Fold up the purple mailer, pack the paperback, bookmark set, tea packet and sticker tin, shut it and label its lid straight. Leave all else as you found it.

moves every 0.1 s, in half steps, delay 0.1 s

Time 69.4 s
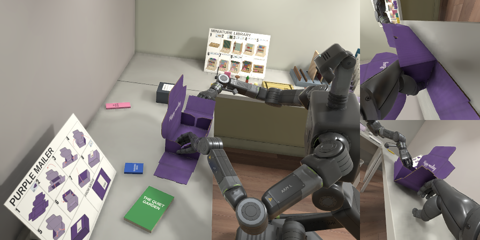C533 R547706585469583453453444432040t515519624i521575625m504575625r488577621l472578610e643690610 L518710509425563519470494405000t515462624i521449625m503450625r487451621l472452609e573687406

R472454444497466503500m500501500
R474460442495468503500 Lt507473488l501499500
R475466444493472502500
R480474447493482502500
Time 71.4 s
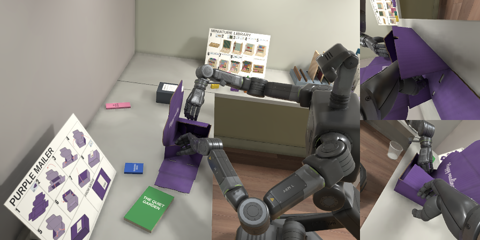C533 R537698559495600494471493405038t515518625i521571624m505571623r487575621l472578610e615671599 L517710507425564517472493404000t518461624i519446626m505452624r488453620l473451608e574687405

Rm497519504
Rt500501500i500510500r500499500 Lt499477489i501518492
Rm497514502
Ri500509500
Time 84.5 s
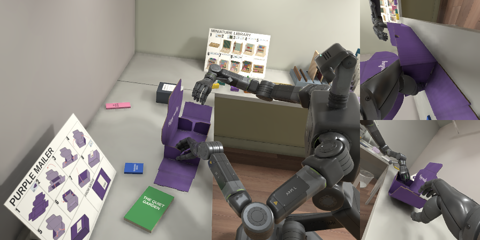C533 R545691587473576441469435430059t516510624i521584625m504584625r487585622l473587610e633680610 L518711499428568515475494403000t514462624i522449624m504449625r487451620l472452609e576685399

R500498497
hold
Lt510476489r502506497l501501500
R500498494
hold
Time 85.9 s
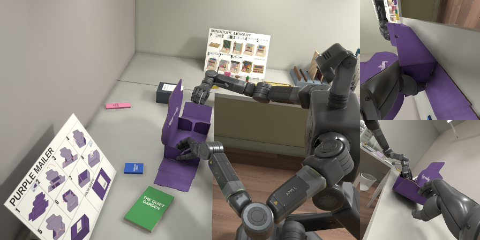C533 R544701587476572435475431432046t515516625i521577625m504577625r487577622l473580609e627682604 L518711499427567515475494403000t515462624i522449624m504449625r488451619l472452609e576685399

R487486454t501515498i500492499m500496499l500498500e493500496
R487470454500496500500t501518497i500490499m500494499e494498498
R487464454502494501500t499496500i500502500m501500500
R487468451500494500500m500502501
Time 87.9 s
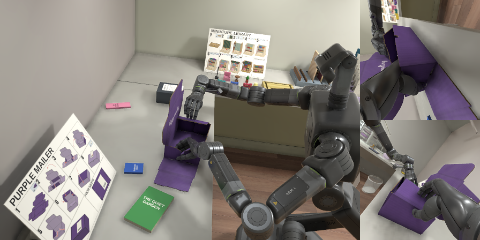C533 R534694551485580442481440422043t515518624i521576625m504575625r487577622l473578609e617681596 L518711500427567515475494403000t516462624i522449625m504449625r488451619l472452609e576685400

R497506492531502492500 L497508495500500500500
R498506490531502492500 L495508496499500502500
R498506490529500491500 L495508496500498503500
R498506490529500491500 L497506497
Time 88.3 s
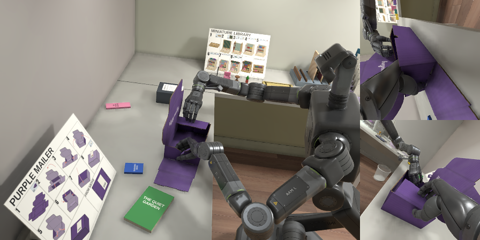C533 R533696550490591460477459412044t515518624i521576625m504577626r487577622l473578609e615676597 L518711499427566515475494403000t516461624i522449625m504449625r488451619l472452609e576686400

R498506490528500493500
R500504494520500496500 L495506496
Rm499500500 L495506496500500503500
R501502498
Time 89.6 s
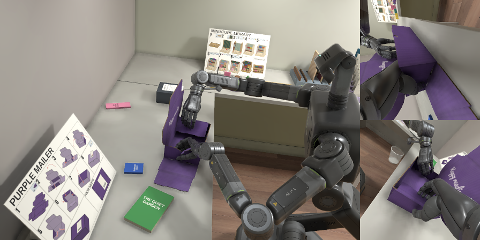C533 R533703550499600494475494403044t515518624i521576625m504576626r487577622l473578609e610668594 L518711499425565515476494403000t517461624i523448625m503449626r489451619l472453608e576686399

Rm501499500
L498502496502500504500
hold
hold
Rm500498500 L497500497502500501500
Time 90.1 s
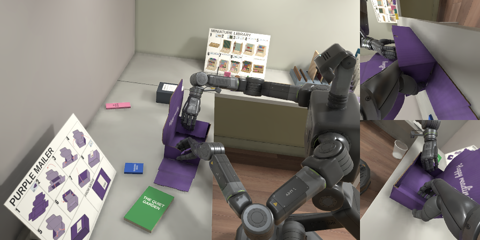C533 R533704550500600498475498403044t515518624i521576625m504576626r487577622l473578609e610667594 L518711499425565515475494403000t517461624i523448625m503449626r489451619l472453608e577686399

Ri500499501 L497498497500500500500
R502508501m500498499
R502516501503500500500i500499500 L497500497502498501500
R503524500 Lt506477490m501505497r500504498l502502499
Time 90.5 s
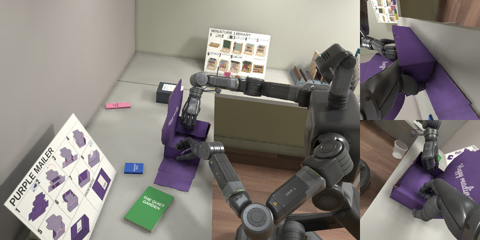C533 R533706550500600499475499403042t515518624i521575626m504575625r487577622l473578609e610668593 L518711499426565514475493403000t517461624i523448625m503449626r489451619l472453608e576686399

R503522500503500500500i500500499
R502516501
hold
Rm499501500
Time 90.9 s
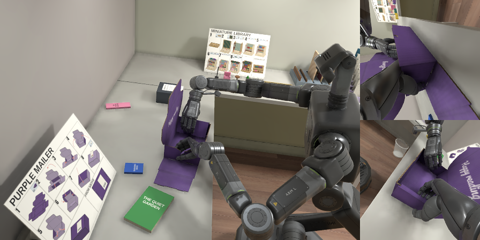C533 R533709550500600500475500403043t515518624i521576625m504576625r487577622l473578609e610670593 L518711499426565514476493403000t516461624i523448625m504449625r488451619l473452608e576686399

hold
Rm500501501
R502500501500502503500t500505500i500501501r500495500l500495500 Lt506476490i497512495m500506497r501505497
R497504503502500507500 L498498499
R495508506504500511500t500505500r500495500l500495500
R495510506505500512500t500505500r500500499l500495500 Li499510496
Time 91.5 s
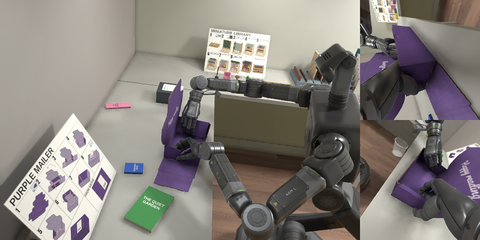C533 R533710550497600500475500403040t515522624i521577626m504577626r487573622l472574609e611670594 L518711499426565514476493403000t516461624i520448625m503449625r489451619l472452608e576686399

R496510507504500514500t500504500r500501500l500495500
R496510507504500514500t500504500l500495500
R496508507502500513500t500504500l500495500
R498504506501500508500t500504500l500495500
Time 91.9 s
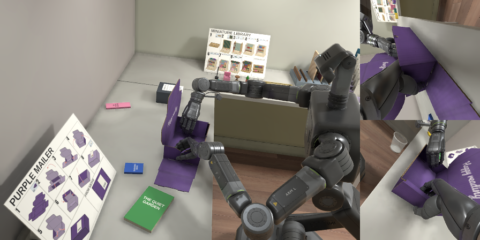C533 R531712552487599503475500403035t515526625i521577626m504577626r487574622l472568609e613672596 L517711499426565514476493403000t516461624i520448625m503449625r489451619l472452608e576686399

R502500504498500506500t500504500l500500499
R503498505496500507500t500504500l500501500
R505498507496500507500t500504500
R505498507496500507500t500504500
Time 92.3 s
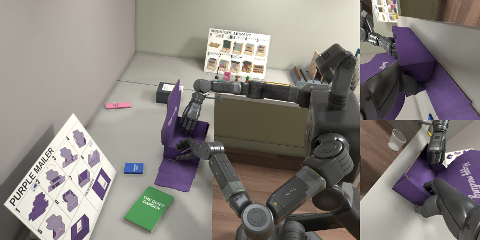C533 R531712553482598502476497403030t515531625i521577626m504577626r487574622l473569609e615674598 L517711499426565514476493403000t516461624i520448625m503449625r489451619l472453608e576686399

R503498505496500507500t500504500
R505498507496500507500t500504500
R505496507496500507500t500504500l500499500 Lt505477490i500511495m501507496r500504497l501502499
R503496505496500507500t500504500
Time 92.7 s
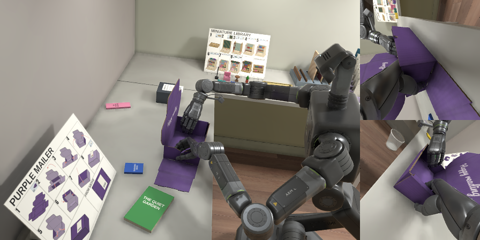C533 R531712554477597499477494403026t515536625i521577626m504577626r487575622l472570610e618676600 L517711499426565514476493403000t516461624i520448625m503449625r489451619l473453608e576686399

Rt500502500
R503498503t501509497i500492499m500496499r500497499l500501500 L501498498
R503498503499500502500t502519491i500486497m500493498r500496499
Rt503527487i500482496m500490497r500495499l500500499
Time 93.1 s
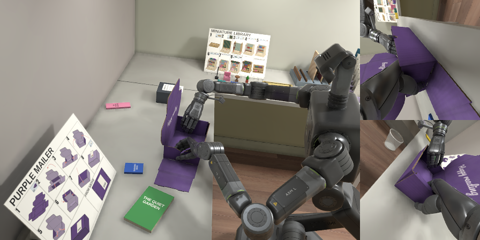C533 R531712554475597498477492403021t515539624i521575626m504575626r487574622l472571610e619676601 L517711499426565514476493403000t516461624i521448625m503449625r488451619l472453608e576686399

Rt503524488r500495499
Rr501495499l500498500
Rt502522489m500495499
R501498498500500500500r500496499
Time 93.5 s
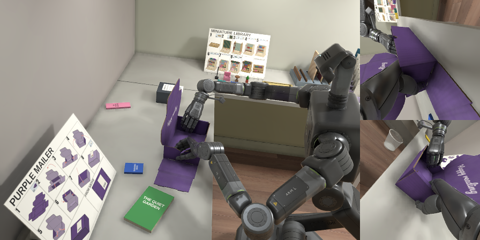C533 R531712554474597497477491403011t516544622i521570624m504570624r488570621l473570609e619676601 L517711499426565514476493403000t516461624i521448625m503449625r488451618l472453608e576686399

R501498498494498500500t501515494i500493499m500498500r500497500
R503498500489496504500t501514495m500499500 Lt504477490r501503499l500501500
Rt501514494i500494499
R502498501496500502500t501516492i500492498m500497499r500496499
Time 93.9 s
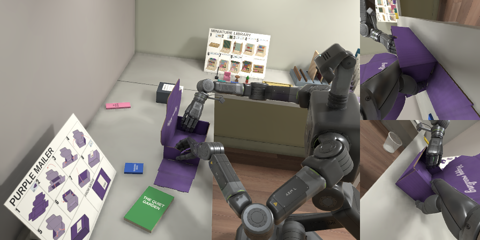C533 R531712554473596492479486403011t516544623i521570625m504570625r488570622l472570609e620678601 L517711499425565514476494403000t516461624i521447625m503449625r489451619l472453608e576686399

Rt501518491i500490498m500496499r500495499
Rt502521490i499489497m500495498
hold
Ri499488497l501498499
Rt502521490i500488497m500495499
Rr500495499
hold
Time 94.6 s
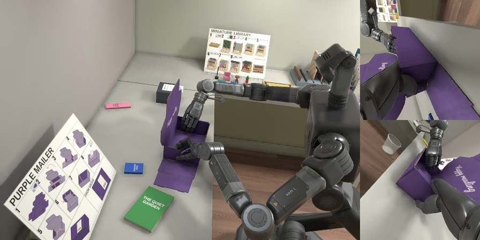C533 R531712554473596491479485403010t516544622i521569625m504570625r487569622l473570609e620678601 L517711499425565515476494403000t516461624i521447625m503449625r489451619l472453608e576686399

hold
Lt503478490m501508495r500502499
R503496503
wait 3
R502498501500516500500
R503498500500530500500e521498518
R503496500499524502500t502521490r501494498l500498500
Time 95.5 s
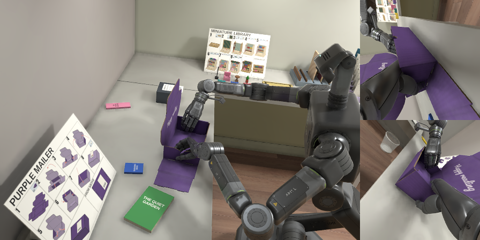C533 R531712554473596494470486406010t514543623i521568625m504570625r487571622l473572609e622678602 L517711499425565514476494403000t516461624i521448625m503449625r489451619l472453609e576686399

Ri500491498
R502498501499504502500
R502498501l499497500
Ri499492498
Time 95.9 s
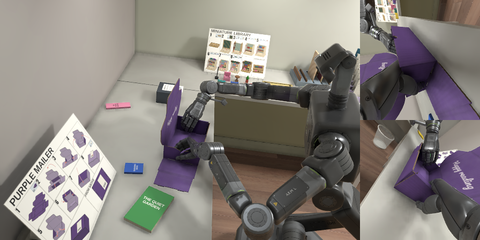C533 R532712554472596495467486407010t514543623i521567625m504570625r488571622l473573609e623678603 L517711499425565514476494403000t515461624i521448625m503449625r489451619l472453609e576686399

Rt504522490r500493498
hold
R500496500501500496500
R497496497509498487500 L501500498
R494496495516494479500
R495498493520492475500 L501502498
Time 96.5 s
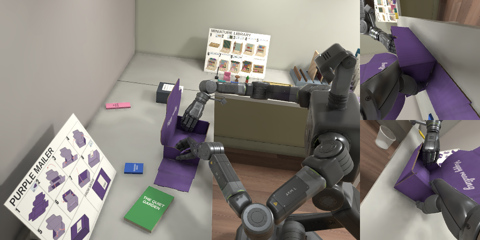C533 R531712554478598499468492406010t514543623i521567625m504569625r487570621l473572609e618674600 L517711499425565514476494403000t515461624i521448625m503449625r489451619l472453609e576686399

R497498492520492475500t505524489i500490498m500495499r500495499l499497500
R497500492520492475500
R498500493511494481500t504526487i500490497l501498500
R501498496501496493500t503528487i500489497m500496499l501498500
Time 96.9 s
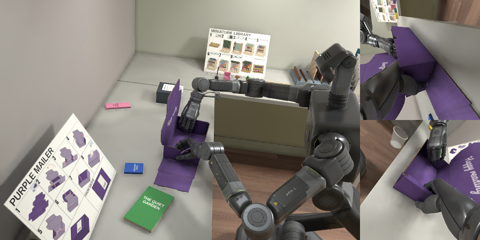C533 R531712554495599511474509404011t516541624i520567625m504567624r487567620l472569609e609669593 L517711499425565514476494403000t515461624i521448625m503449625r489451619l472453609e576686399

R504498498492498503500
R504498498488500508500
R503498500488500508500
R503498500486498507500 Lt502478491m502509495r500502499l499502499
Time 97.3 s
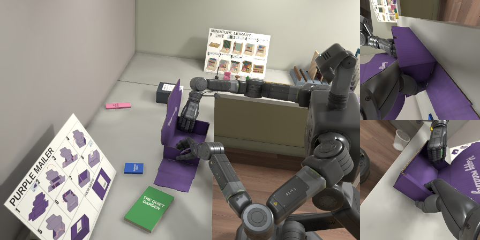C533 R531712554493600505475503403010t516543624i521567625m504568624r487568621l473567609e611671594 L517711499425565514476494403000t515461624i521448625m503449625r489451619l472453609e576686399

R503498500486498507500
R503498500485500508500
R503498500486500509500 Lm500508496
R503498500486498509500t502525488m501495499l500498500
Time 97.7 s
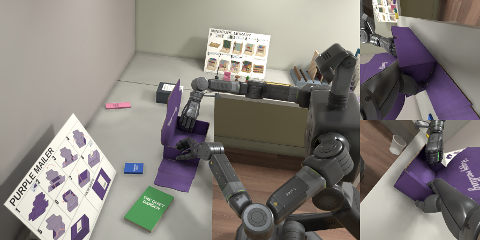C533 R531712554488599496476493403009t516543624i521568625m504568625r487568621l473568609e614674596 L517711499425565514476494403000t515461624i521448625m505449625r489451619l472453608e576686399

R501498498489498506500
hold
Lm502509495
hold
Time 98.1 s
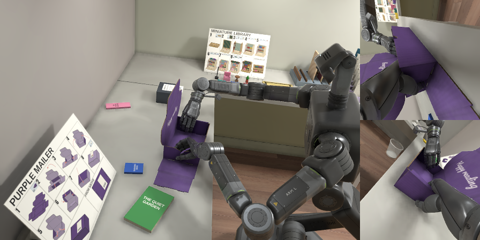C533 R531712554486598490477487403009t516544624i521568625m505569625r487569621l472569609e615675597 L517711499425565514476494403000t515461624i521448625m503449625r489451619l472453608e577686399

hold
R504496495504502514500t501522490i500489497m500495498l501497499 Lm500508496
R505496494510502525500t501520491i500490497e529506528
R505496494515504532500t500518492i500491498m500496499
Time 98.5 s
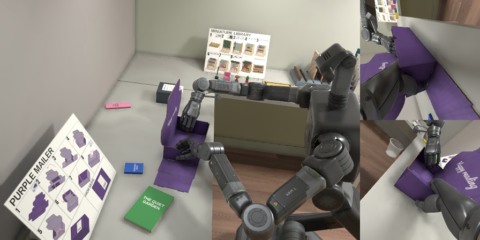C533 R531712554480598493478488403009t516544624i521568625m505569625r487569621l472568609e618676599 L517711499425565514476494403000t515461624i521448625m505449625r489451619l472453608e577686399

R504496495515504532500l501498500
R504496495515502532500t500517493i500492498l501499500
R504498495516502530500
R504500498516502530500t500517493
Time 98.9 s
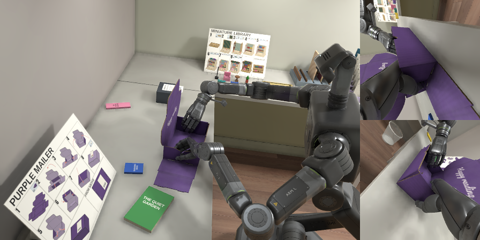C533 R531712554460591504478494403010t516543624i521568625m505568625r487568621l473568609e624678604 L517711499425565514476494403000t515461624i521448625m505449625r489451619l472453608e577686399

R504500498515502532500l499500500
R504500498514502533500
R503502500512502535500
R501504498511500536500
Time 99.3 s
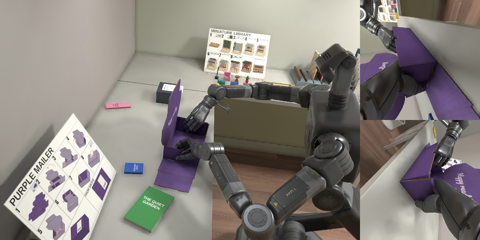C533 R531712554442580513477499403010t517543624i522568625m505568625r487567621l473568609e630680608 L517710499425565514476494403000t515461624i521448625m505449625r489451619l472453608e576686399

R501510498509500535500t497517492i499493498r500499500l500499500 L500506500
R503514500507498525500t495518492m500498499
Rt498520491i499493498m500498499
hold
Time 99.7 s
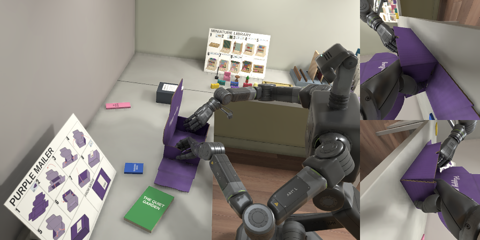C533 R530709554431570517475500403009t519542624i521566625m505567625r487566621l473567609e633682608 L517710499425564515476494403000t515461624i521448625m505449625r489451619l472453608e576686399

hold
Lt504478491i499510496r500501500l500502499
R503522500
R503528500
R504530501
R504530501
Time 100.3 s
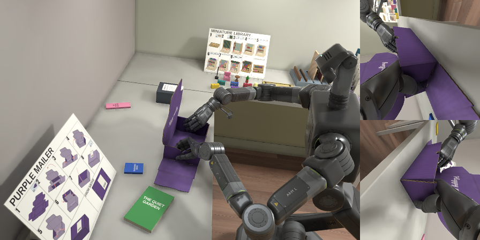C533 R530710554432571518475500403009t520542624i521566625m505566625r487566621l473567609e632682608 L517710499425564515476494403000t515461624i520447625m505449625r488450619l472453608e576686399

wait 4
Lt502489496i500505498m500504498l500501500
Lt500501500i500501500m500501500r500501500l501500500
Li500499500m500499500r500499500l500499500
Lt500501500i500498500m500498500r500498500
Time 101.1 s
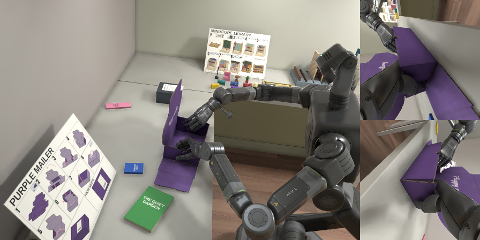C533 R530710554432571517475500403009t520542624i521566625m505566625r487566621l473567609e632682608 L517711499425565515476494403000t515463624i520447625m505449626r488451619l472453608e576686399

Lt501501500i500497500m500497500r500497500l499497500
Lt501502500i500497500m500497500r500496500l499496500
Lt500508500i500492500m500489500r500491501l499487501
Lt500510500i500490500r499488502l500483501
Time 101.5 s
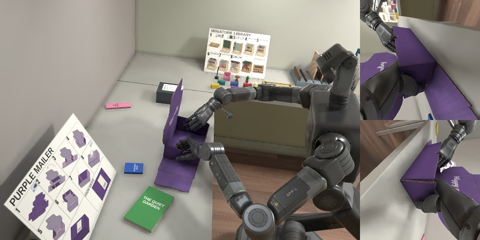C533 R530710554431571518475500403009t519542624i521566625m505566625r487566621l473567609e633682608 L518711499426565514476494403005t515465624i520444625m505445625r488447619l471449608e576686399

Li501491500m499490500r499490502l501488501
Lt500503500r499493501l500492500
Ll501496500
Lr500498500
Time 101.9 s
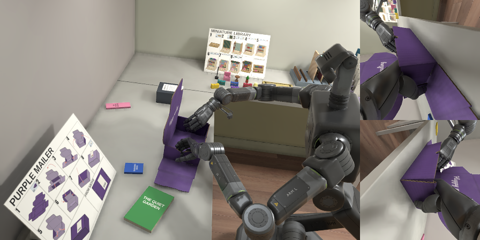C533 R530710554431570518475500403009t519542624i521566625m505566625r487566621l473567609e633682608 L518711499426565514476494403025t515474624i521434625m504434625r487435621l471433609e576686399

L499498502
L497494500
L494492500500500500500
L490490499500498497500
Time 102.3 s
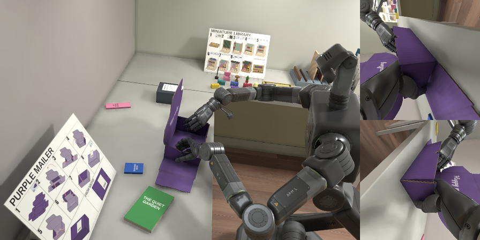C533 R530710553431570517476500403009t519542624i521567625m505567625r487566621l473567609e633682608 L517711499426565514476494403025t515473624i521433625m504434625r487433621l473431609e576686399

Rt499519492 L489490498498496496500
L486490495498496496500
L488494495498496496500
L494496498500498497500
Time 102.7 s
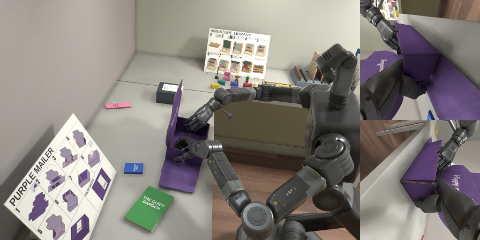C533 R530710553431570516476499403009t519543624i521567625m505567625r487567621l473567609e633682608 L515709497427567512478494403025t515473624i521433625m504434625r487433621l473431609e575684400

hold
hold
hold
hold
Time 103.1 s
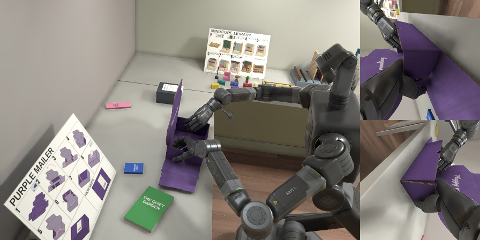C533 R530710553431570516477499403009t519543624i521567625m505567625r487567621l473567609e633682608 L514709497428568512479494403025t515473624i521433625m504434625r487433621l473431609e575684400

hold
L500500503
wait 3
R503524505 L502500501
R503518505e512506505 L504500498
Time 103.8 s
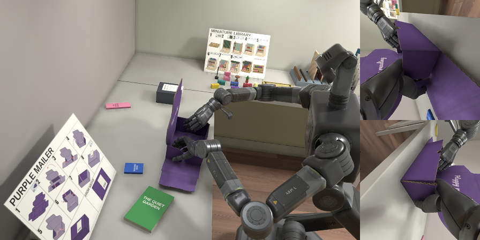C533 R530710553431570516476500403009t519543624i521567625m505567625r487567621l473567609e633682608 L514709497428568512479494403025t515473624i521433625m504434625r487433621l473431609e575684400

R503512505 L505498497
R503506505 L507498495
hold
hold
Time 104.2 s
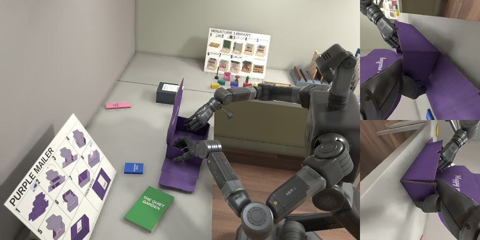C533 R530709553430569517477500403009t519543624i521567625m505567625r487567621l473567609e633681609 L515709497428568512478494403025t515473624i521433625m504434625r487433621l473431609e575684399

hold
hold
R499510504500500500500 L504500501500496500500
R497510503498500493500 L507500501500494500500
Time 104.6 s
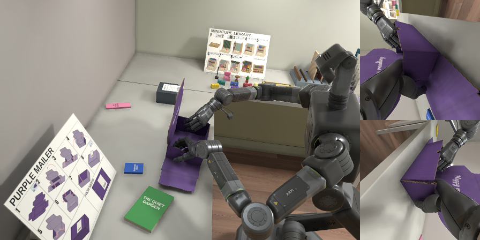C533 R530709553430569517477500403009t519543624i521567625m505567625r487567621l473567609e633681609 L515709497428568511479494402025t515473624i521433625m504434625r487433621l473431609e576684399

R497510503499500489500 L508500499500494500500
R497508503499500489500 L507500498500494500500
R499506502 L506504500
R502502501498500499500 L504508501
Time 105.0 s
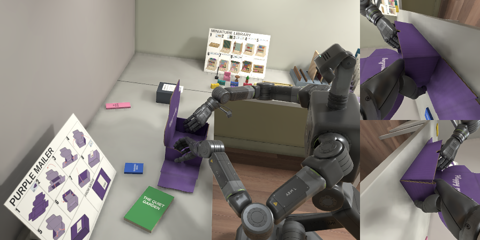C533 R530711553436575517476501403009t519543624i521567625m505567625r487567621l473567609e630680608 L516710496427568508483494402025t515473624i521433625m504434625r487433621l473431609e576685399

R502502501 L502510501
L498510499
L497508500
L496506502
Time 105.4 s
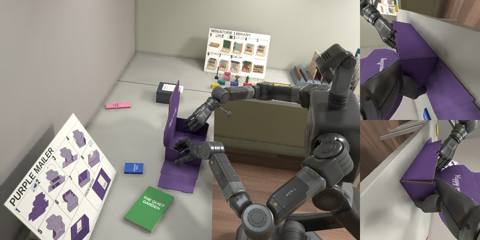C533 R530711553436575516476501403009t519543624i521567625m504568625r487567621l473567609e630680608 L516712496427568508483494402025t515473624i521433625m504434625r487433621l473431609e576686399

L495506503
L493506502
L492506501
L492508501
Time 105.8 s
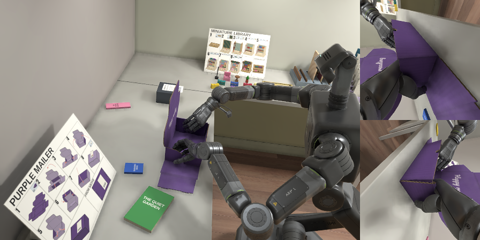C533 R530711553436575517476501403009t518543624i521567625m504568625r487567621l473567609e630680608 L515712497427568508483494402025t515473624i521433625m504434625r487433621l473431609e576686400

L490510499
L491512498
Lt500499500
Li500499501
